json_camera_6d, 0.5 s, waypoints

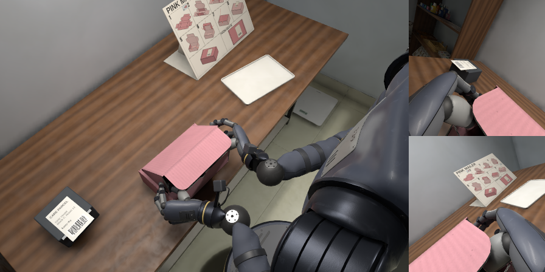R 24 0 909, -87 1 49, 23 -87 43, 62, tips 15 7 123, 23 83 125, 7 83 125, -10 40 66, -21 39 59. L -112 143 811, -48 -42 77, 87 -32 37, 0, tips 17 -37 124, 24 -51 126, 6 -47 124, -10 -43 56, -22 -42 51. Base. Camera 1648, -2 -56 -83
{"right": {"position": [0.024, 0.000, 0.909], "rotation": [-0.436, -0.486, -0.758, 0.234, -0.874, 0.426], "gripper": 0.062, "thumb": [0.015, 0.007, 0.123], "index": [0.023, 0.083, 0.125], "middle": [0.007, 0.083, 0.125], "ring": [-0.010, 0.040, 0.066], "little": [-0.021, 0.039, 0.059]}, "left": {"position": [-0.112, 0.143, 0.811], "rotation": [-0.096, -0.851, -0.517, 0.873, -0.321, 0.367], "gripper": 0.000, "thumb": [0.017, -0.037, 0.124], "index": [0.024, -0.051, 0.126], "middle": [0.006, -0.047, 0.124], "ring": [-0.010, -0.043, 0.056], "little": [-0.022, -0.042, 0.051]}, "base": [0.000, 0.000, 0.000]}

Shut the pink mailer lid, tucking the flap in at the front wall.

{"right": {"position": [0.074, 0.016, 0.897], "rotation": [-0.442, -0.486, -0.754, 0.236, -0.874, 0.425], "gripper": 0.059, "thumb": [0.015, 0.010, 0.124], "index": [0.024, 0.084, 0.125], "middle": [0.006, 0.083, 0.125], "ring": [-0.010, 0.040, 0.066], "little": [-0.022, 0.039, 0.059]}, "left": {"position": [-0.111, 0.144, 0.812], "rotation": [-0.093, -0.854, -0.511, 0.878, -0.313, 0.363], "gripper": 0.000, "thumb": [0.014, -0.079, 0.099], "index": [0.015, -0.025, 0.111], "middle": [0.005, -0.034, 0.116], "ring": [-0.010, -0.043, 0.056], "little": [-0.021, -0.041, 0.052]}, "base": [0.000, 0.000, 0.000]}
